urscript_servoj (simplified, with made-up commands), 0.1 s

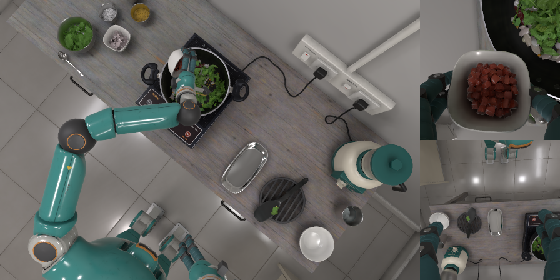R joints 167 61 -89 83 141 -115 -23, 353 -117 499, 0 0 -100, 0 100 0, 126, tips 0 -75 146, 12 74 147, -12 74 147. L joints 127 52 -107 74 -120 82 -109, 728 310 226, 54 62 -56, -71 -1 -70, 81, tips 0 50 145, 12 -50 147, -12 -46 147. Torso joints 412. Camera 528 27 1213, 6 5 -100, 63 -78 0
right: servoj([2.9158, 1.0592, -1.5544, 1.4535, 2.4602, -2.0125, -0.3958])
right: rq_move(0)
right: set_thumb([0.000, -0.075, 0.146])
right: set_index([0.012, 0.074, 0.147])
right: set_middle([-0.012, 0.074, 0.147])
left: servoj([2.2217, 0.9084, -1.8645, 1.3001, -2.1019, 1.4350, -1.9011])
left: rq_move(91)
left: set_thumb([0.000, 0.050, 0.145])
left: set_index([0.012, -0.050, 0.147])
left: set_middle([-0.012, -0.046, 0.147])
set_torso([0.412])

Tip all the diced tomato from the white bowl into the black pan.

right: servoj([2.9154, 1.0606, -1.5542, 1.4559, 2.4606, -2.0115, -0.3950])
left: servoj([2.2266, 0.8327, -1.9269, 1.2941, -2.1717, 1.5100, -1.8753])
left: rq_move(122)
left: set_thumb([0.000, 0.024, 0.143])
left: set_index([0.012, -0.019, 0.143])
left: set_middle([-0.012, -0.021, 0.143])
